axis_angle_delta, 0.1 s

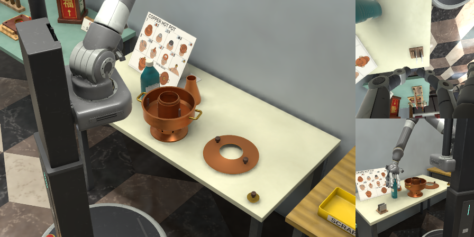R 226 492 206, -16 34 -93, -97 -23 8, 13, tips 0 -22 176, 30 124 157, 0 15 178, -30 125 157. Base. Camera -274 -1460 1546, 31 71 -64, 92 -40 0

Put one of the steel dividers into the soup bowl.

position: -2.1 3.7 -2.6; rotation: 0.57 0.22 0.79 6.9; gripper: 0.6; thumb: 0.0 0.2 0.0; index: 0.0 0.1 0.0; middle: 0.0 0.1 0.0; ring: 0.0 0.0 0.1
base: 0.0 0.0 0.0
